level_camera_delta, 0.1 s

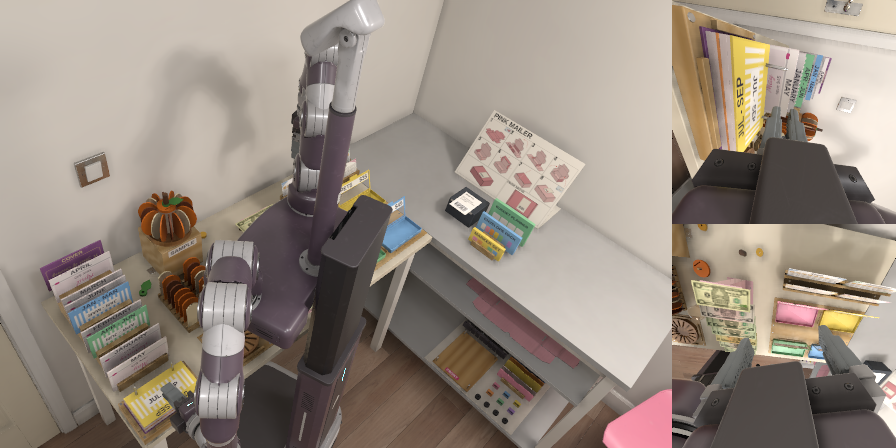R 39 1062 1365, 0 100 0, 44 0 90, 94. L -249 1310 641, -70 24 67, -15 -97 18, 12. Base. Camera 1434, 9 71 70, 99 -13 0

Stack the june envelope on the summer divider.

R499500501500500500500 L459457527488492503500 B500500500
